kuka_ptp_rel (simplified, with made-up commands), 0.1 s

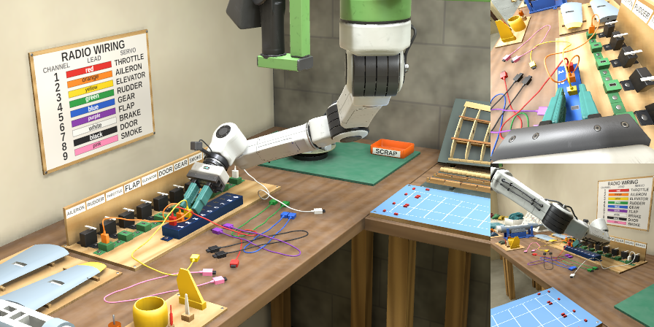R joints 57 59 -99 67 -59 68 -98, 831 35 59, -5 81 -59, 100 7 0, 28. Torso joints 507. Base. Camera -406 1360 756, 59 -74 -31, -79 -61 -3

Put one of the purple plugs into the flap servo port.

PTP_REL {A1 -0.51, A2 2.32, A3 -0.08, A4 0.88, A5 -0.54, A6 1.47, A7 0.47}
